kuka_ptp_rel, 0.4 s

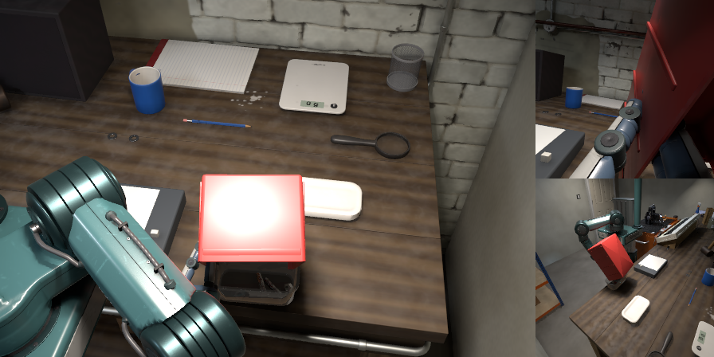R joints -52 91 90 111 41 93 -117, 263 212 184, -12 94 32, 98 6 19, 0, tips 0 9 125, 10 22 133, -10 17 132. Torso joints 848. Camera 460 -301 897, -11 68 -72, 99 15 -1

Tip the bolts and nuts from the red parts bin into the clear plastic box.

PTP_REL {A1 -1.97, A2 1.88, A3 0.74, A4 -2.30, A5 0.00, A6 2.11, A7 1.23}
